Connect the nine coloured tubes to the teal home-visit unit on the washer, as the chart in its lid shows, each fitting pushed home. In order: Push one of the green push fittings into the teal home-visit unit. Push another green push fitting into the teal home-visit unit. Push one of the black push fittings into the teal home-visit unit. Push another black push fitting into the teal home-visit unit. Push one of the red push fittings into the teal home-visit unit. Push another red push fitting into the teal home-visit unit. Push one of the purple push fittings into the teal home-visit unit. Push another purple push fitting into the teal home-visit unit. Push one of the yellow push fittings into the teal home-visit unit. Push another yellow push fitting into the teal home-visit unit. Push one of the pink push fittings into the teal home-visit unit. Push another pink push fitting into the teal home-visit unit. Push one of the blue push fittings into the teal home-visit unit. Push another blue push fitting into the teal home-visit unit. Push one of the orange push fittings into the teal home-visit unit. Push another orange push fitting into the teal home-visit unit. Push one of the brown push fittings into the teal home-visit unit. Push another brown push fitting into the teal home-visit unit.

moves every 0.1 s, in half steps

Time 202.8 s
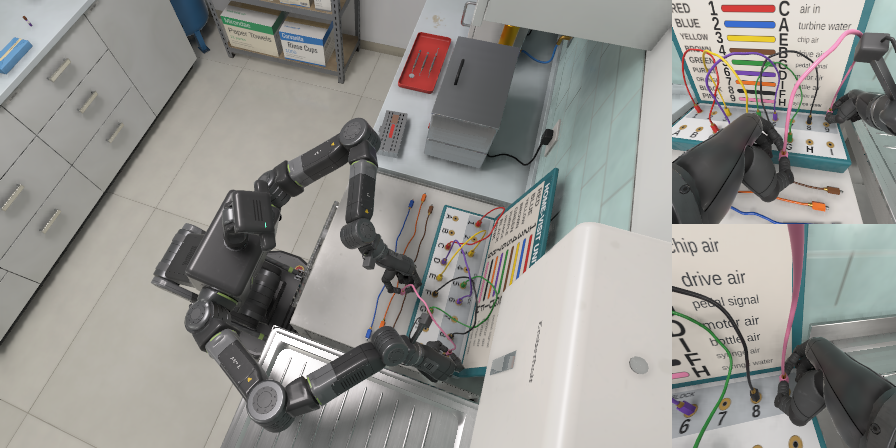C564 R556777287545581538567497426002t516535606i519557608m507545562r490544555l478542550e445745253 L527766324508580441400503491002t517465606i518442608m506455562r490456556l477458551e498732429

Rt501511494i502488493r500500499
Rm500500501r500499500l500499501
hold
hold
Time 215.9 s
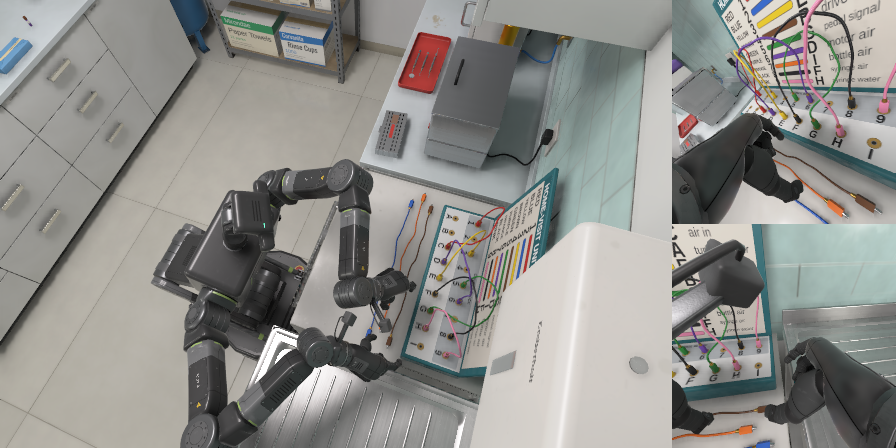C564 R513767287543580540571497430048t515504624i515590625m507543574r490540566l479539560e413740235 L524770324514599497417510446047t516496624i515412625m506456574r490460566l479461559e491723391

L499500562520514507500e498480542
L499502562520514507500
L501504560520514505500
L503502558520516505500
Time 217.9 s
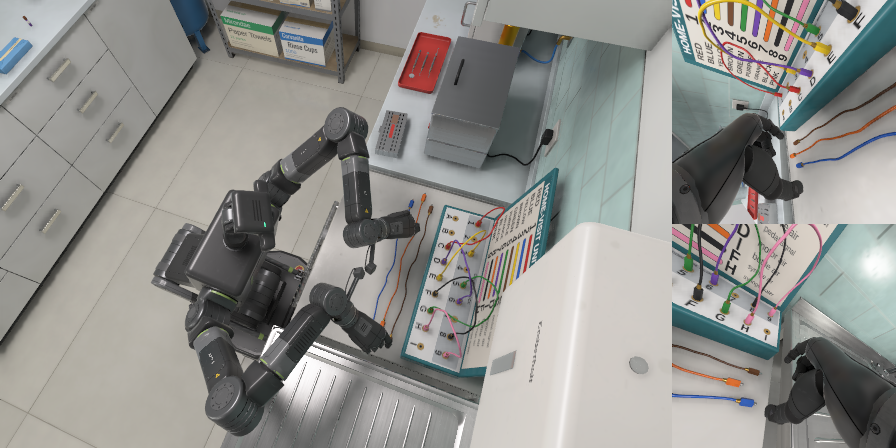C564 R505776297506600493582491444048t515504624i515590625m507543574r490540566l479539560e431724254 L530774380511581557401511504048t515496624i515410625m506456574r490460566l479461559e489719430

R491514520469492522500 L505510554520516503500
R489514521469492522500 L505512554520514503500
R489514521469492522500 L507514554520514505500
R489516519469492522500 L507516556518514505500
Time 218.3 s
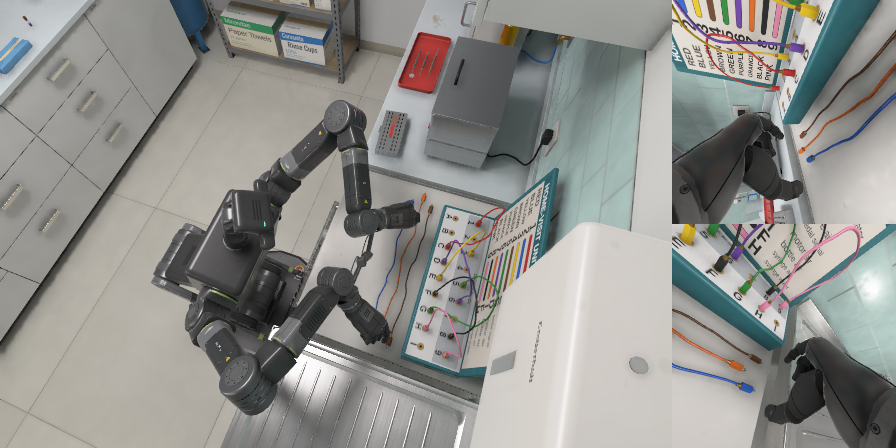C564 R503779301492596472587493451048t515504624i515590625m507543574r490540566l479539560e438721264 L531777391515573567401506516048t515496624i515410625m506456574r490460566l479461559e488722439

R491516518469492522500 L507520556518514505500e500532548
R489518519469492522500 L505524556518514505500e503538550
R489518519469492522500 L505530552518514505500e502538544
R489520519469492522500 L504530544516512503500e502536538
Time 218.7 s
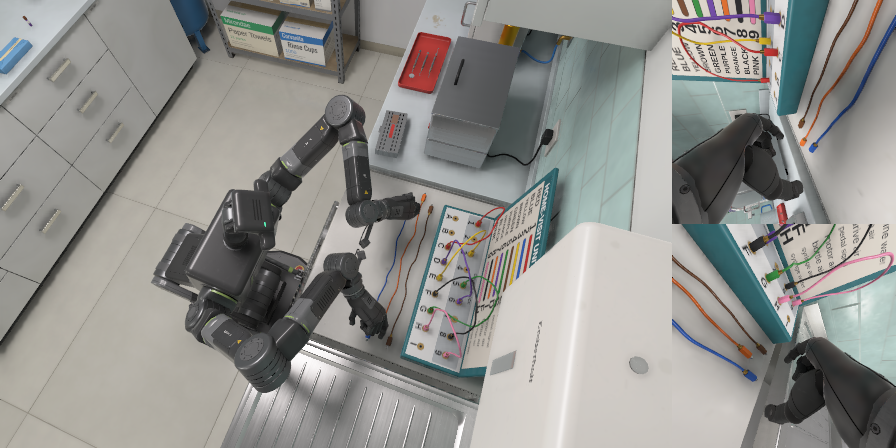C564 R501782304480585451590496457048t515504624i515590625m507543574r490540566l479539560e445719275 L533782403520565574404500526048t515496624i515410625m506456574r490460566l479461559e488728449

R489522517469492522500 L502534534514510503500e508540530
R491526516469492522500 L501534526512508501500e509536522
R491528514469492522500 L501530518508506502500
R491534514471492521500 L499528510506504502500
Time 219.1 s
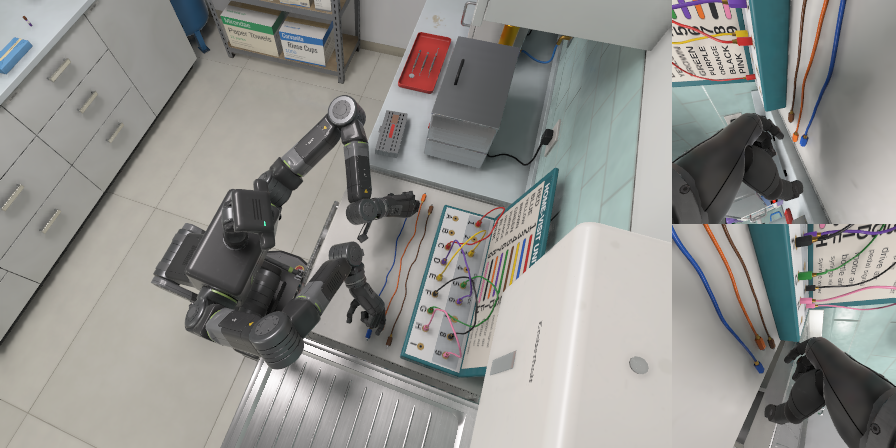C564 R499787307471568433593502462048t515504624i515590625m507543574r490540566l479539560e451721287 L534789409523559578405496532048t515496624i515410625m506456574r490460566l479461559e489735454

R493534510477494515500e532528538 L498522504
R494532506486496509500e531538514 L498518500502502500500
R496518502494498504500e520530499
hold
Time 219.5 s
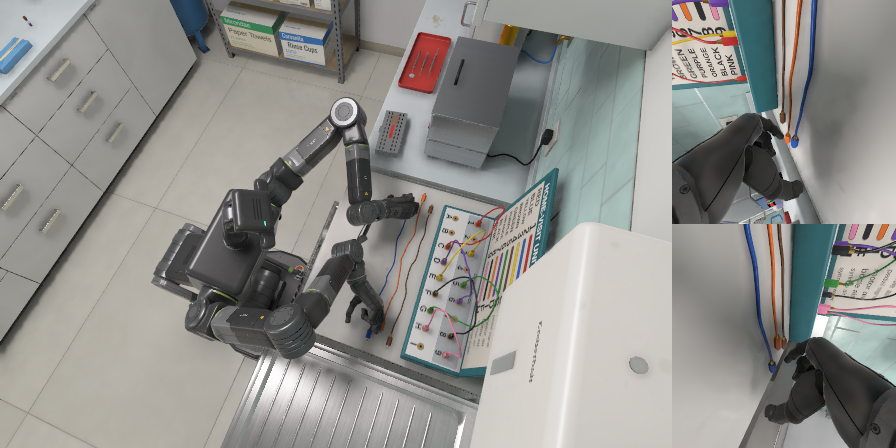C564 R498793308468557424593505465048t515504624i515590625m507543574r490540566l479539560e457727291 L535793410524557578406495533048t515496624i515410625m506456574r490460566l479461559e490737454

R496498498 L496496500
hold
hold
hold
hold
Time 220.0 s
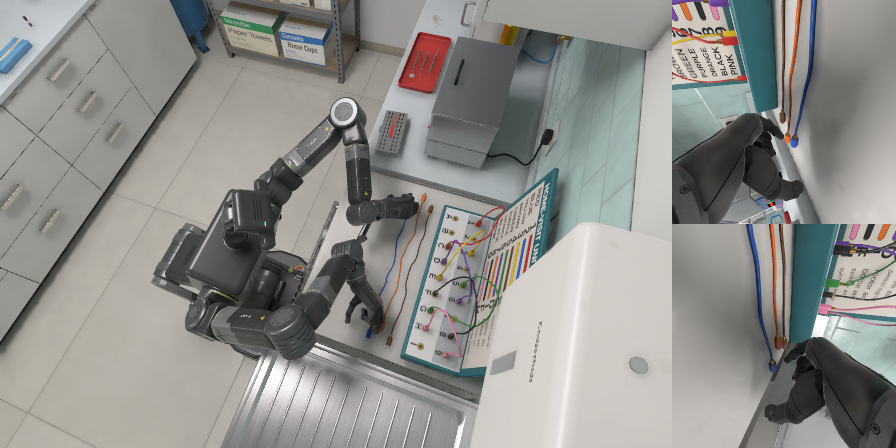C564 R498793308468557424593505465048t515504624i515590625m507543574r490540566l479539560e457727291 L534793410524558578406495533048t515496624i515410625m506456574r490460566l479461559e490737454

R498500498 L498496496
hold
R498498496
L498498498
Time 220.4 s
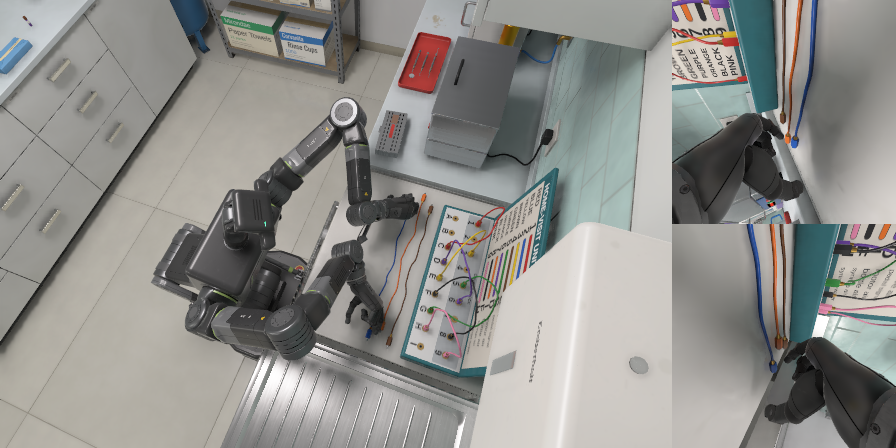C564 R498793308468557424593505465048t515504624i515590625m507543574r490540566l479539560e457727291 L534793410524558578406495533048t515496624i515410625m506456574r490460566l479461559e490737454

hold
hold
R498510500500498500500
R498522500e514524493 L498498498
R498526498500498500500e517532489 L498510498500502500500
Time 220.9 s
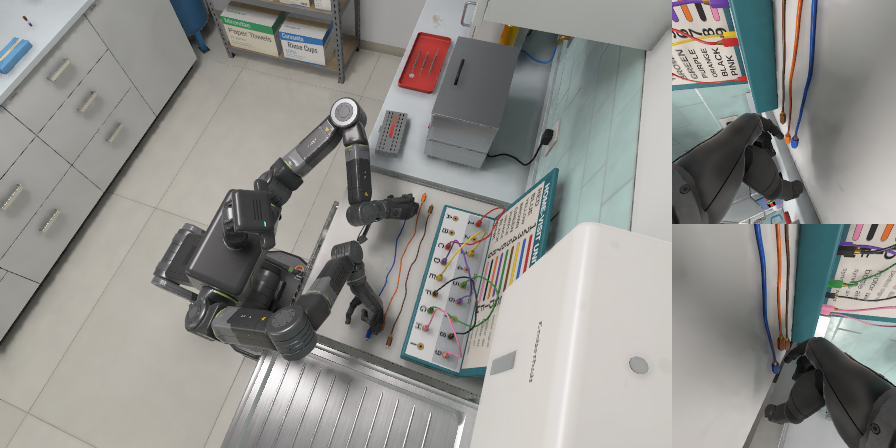C564 R498795308469557424594505466048t515504624i515590625m507543574r490540566l479539560e458729290 L534793410524558578406495533048t515496624i515410625m506456574r490460566l479461559e490737454

R498518498e513528487 L500520498500504500500
R490508503e508516496 L498522500
R480502507 L496518500
R474498507 L490510503
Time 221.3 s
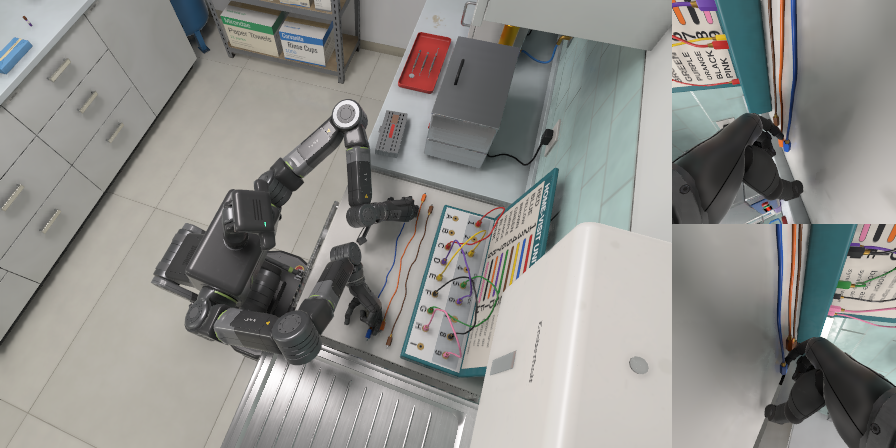C564 R497798308469557424594505466048t515504624i515590625m507543574r490540566l479539560e460732289 L535797410525558578406495535048t515496624i515410625m506456574r490460566l479461559e491738454

R474496505 L482502505
R474498505 L476496507
R476498507 L474496507
R476498507 L476496507
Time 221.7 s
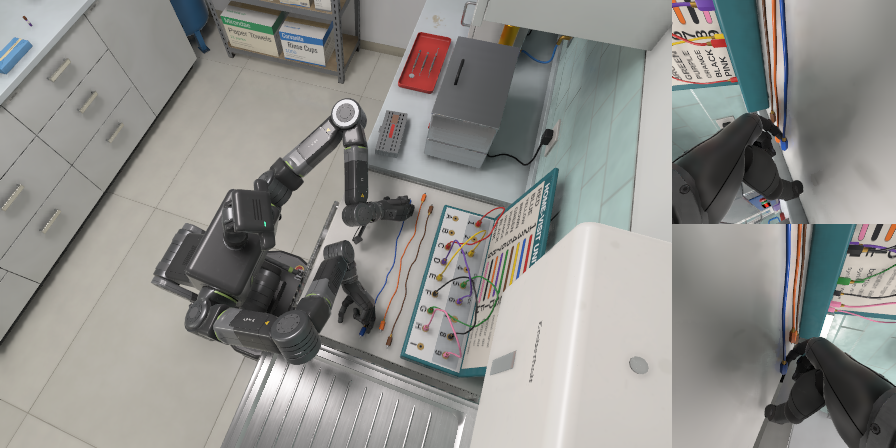C564 R492798310469557424594505466048t515504624i515590625m507543574r490540566l479539560e459732289 L531798411526558578406495535048t515496624i515410625m506456574r490460566l479461559e490739455

R478498507 L478496505
R486494503 L488494503
R496492500t500501499i500497496 L498492498t500499499i500503496
R504494496500506502500t500504495i500496496 L506492498502494502500t500496496i500504496
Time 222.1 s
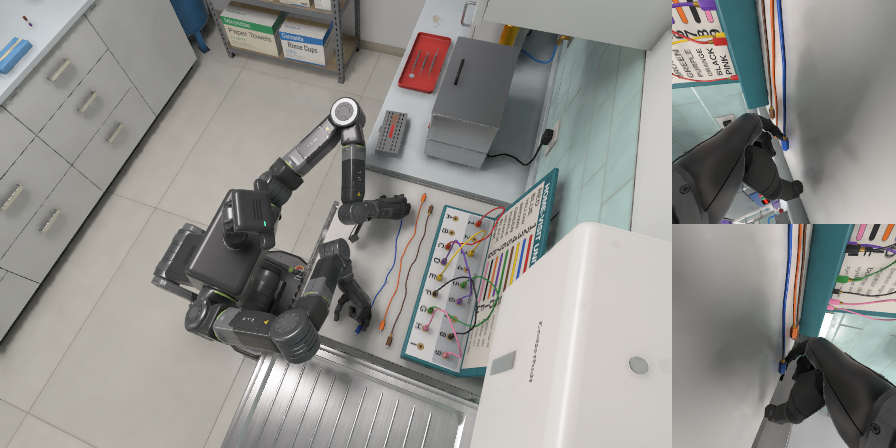C564 R490797311469557424594505466047t515504624i515589624m507543574r490540566l479539560e459731289 L529797412526558578406495535047t515496624i515411624m506456574r490460566l479461559e489739457

R506498494502512504500t501509500i501492501r500500499l500501499 L508496498502490504500t501490500i501508501m500500499r500500499l500500499e507488482
R505500490502514504500t500499500i500500498r500499500l500501500 L508500502502488506500t500501499i500500498m500500501r500499500l501500500
R505502488502512504500t500501495i500498492r500500501 L510500503502490504500t500500494i500502492m500500501
R503504486502510504500t499502489i500500492r500500501 L508502506502492504500t500501493i500500492r500500501l500500501
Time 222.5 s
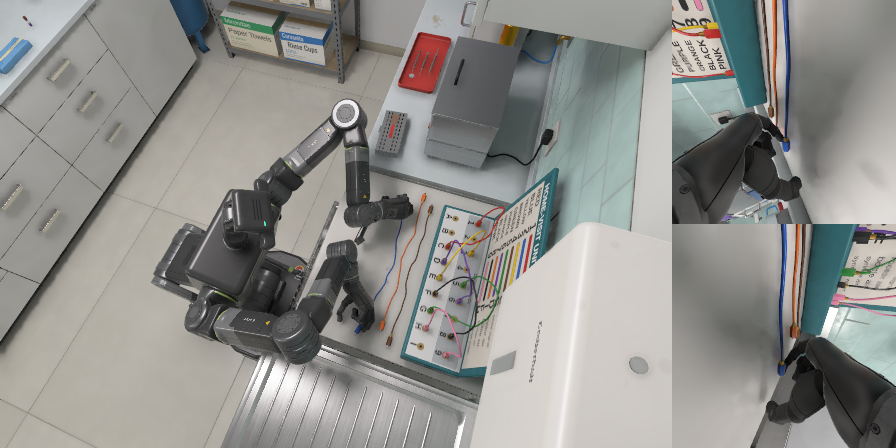C564 R491797309462557428591508458041t516508622i515584619m507543574r490540566l479539559e460732289 L531797412518557580404491528041t515492621i515416620m506456575r490459566l479461559e491738453

R501502486502510504500t499504490i500496490e500500500 L508502506500492504500t499495490i500504490
R503502488502510504500t500504492i501496493e498494506 L508502504500492504500t500495492i500504493
R506498492502510502500t501506493i501494494e500498506 L508498502500492502500t501493492i501506494
R506498494502510502500i501495497e504506504 L508498500502492502500
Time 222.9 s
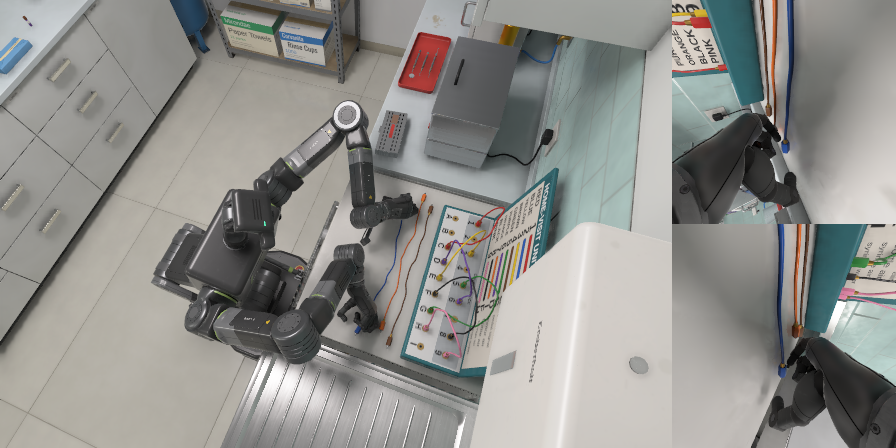C564 R492798307455557431587511452031t516515609i516578609m507543574r490540566l479540560e459732289 L532798413512557581403489522031t516485609i516422609m506456575r490460566l478461560e492738452

R506496494502510502500t501506497i501494499 L508496496500492504500t501494497i501506499
R506496494502508504500t501505499i501495500 L508496496500492504500t501495499i501505500
R506498494500506502500t501507500i500495500 L506496498500494502500t501493500i501505500
R506498494500504502500t501509500i500495500 L506496500t501491500i501505500
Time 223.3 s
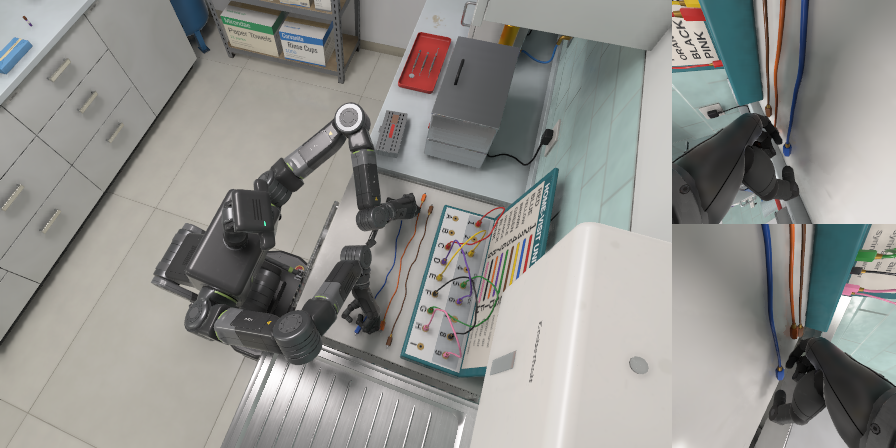C564 R493798306450557435584514447021t517522606i517571607m507543574r490540566l479540560e460733289 L534798413506557582402486517021t517478607i517429608m506456575r490460566l478461560e493738450

R504498496i500495500 L506496498i500505500
Rt500503500i500497500 Lt500498499i500503499m500500499
Rt500501499i501493498m500500499r500500498l500500499 L500496498t500497497i501509496m500500497r500500497l501500498
R498498498t500496500i500498500m499500501r500500499l500499500 Lt499503500i500502500m500500499r500500499l501500500
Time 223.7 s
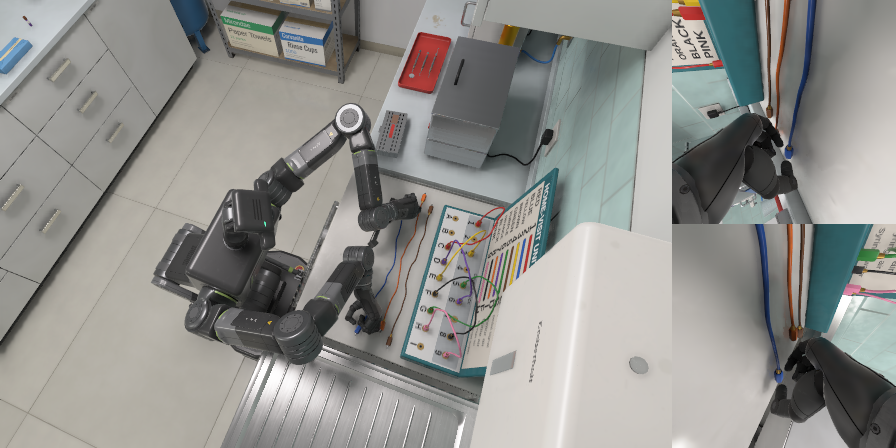C564 R494798306449557435583514446011t517528606i518565607m507543573r490540566l479540559e460733289 L535798413506557582402486517011t517472605i518435606m506456573r490460566l479461559e493738450

Rt500499500i500499500 Lt500501501i500500501m500500501
Rt500508497i501493497m500500499r500500499l501500499 Lt501493498i501506498m500500499r500500499l500500499
R500500498t500501500i500499500m500501500r500500501l501500500 L500500498t501500500i500501500m500500501r500500501l500499500
R502506496500498498500t500500501i499503502 L504506498500504500500t500501501i499498501l500500501
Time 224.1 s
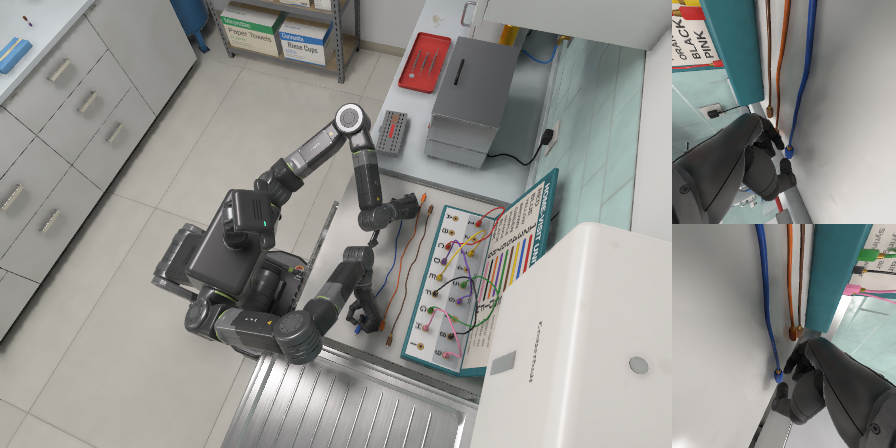C564 R494798306449557435583514446005t517531605i518560606m506543573r490540565l479539559e460733289 L536798413506557582402486517006t518469605i518440606m506457573r490460565l479461559e493738450

R502510494i499505502m500500501l500500501 L504510498500506500500i499495502l500500501
R500512496 L500512500
R498508498 L498508500
R498504500 L498504500
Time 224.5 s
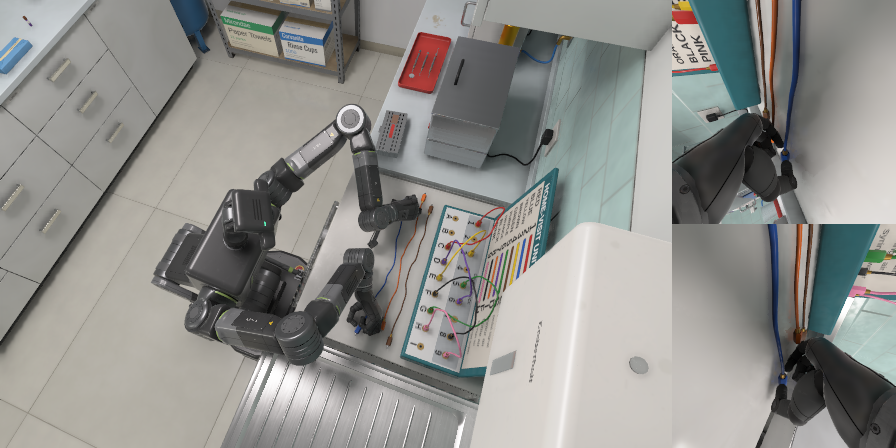C564 R495800305450557435584513447010t517529606i517565607m506543574r490540566l479539560e461734289 L536800413508557582403487519011t517472607i518435607m506456574r490460566l479461560e494739450

hold
hold
Rt500503500i500498500 Lt500497500i500502501
Rt500505500i500495500 Lt500495500i500504501
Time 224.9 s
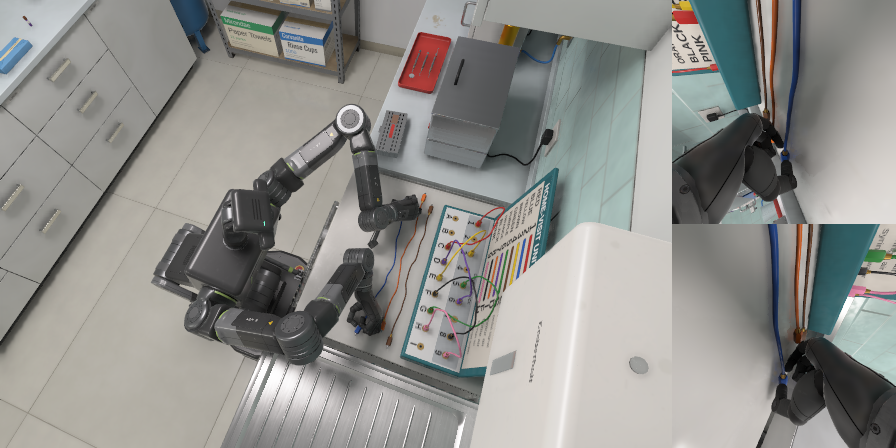C564 R495800305450557435584513447008t517531606i518565607m506543574r490540566l479539560e461735289 L537800413509557581403487519009t517470607i518436608m506456574r490460566l479461560e494739450

Li500505500
Ri500495500 Lt500497500i501505500
Ri500495500 Li501506500
Rt500501500i500495500 Lt500498500i501505500
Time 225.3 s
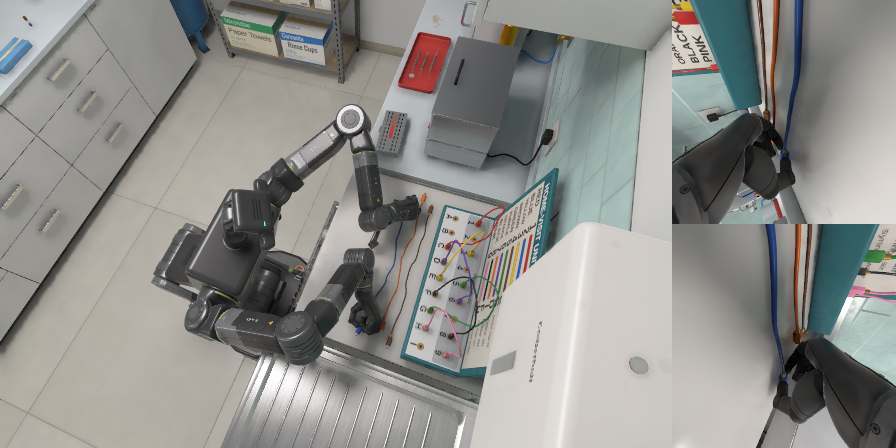C564 R495800305450557435584513447003t517534607i518561608m506543574r490540566l479539560e461735289 L537800413509557581403487519003t517466607i518440609m506457574r490460566l479461560e494739450

Rt501502500i501495500 L494502500502500502500t500498500i501506500
Rt501502498i501496498 Lt501498498i501505497
Rt502511493i503488492m500500498r500500497l500500498 Lt502489493i503513492m500500497r500500497l500500498
Rt502519488i504481487m500500497l501500497 L496502502t503480487i505519486l501500497
